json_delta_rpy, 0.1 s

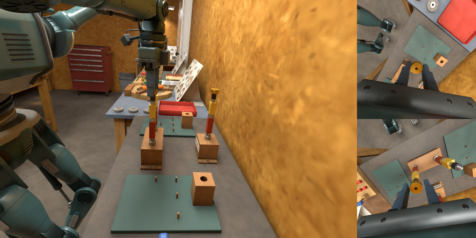R 472 -58 1060, 1 1 -100, 20 98 1, 36. L 452 202 1088, 1 -1 -100, 94 34 0, 27. Base. Camera 507 -587 1203, 8 91 -40, 100 -6 7

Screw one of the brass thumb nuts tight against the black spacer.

{"right": {"position": {"x": 0.1, "y": 0.9, "z": -0.3}, "rotation": {"roll": -0.1, "pitch": 0.2, "yaw": 12.0}}, "left": {"grip": 0.19}}
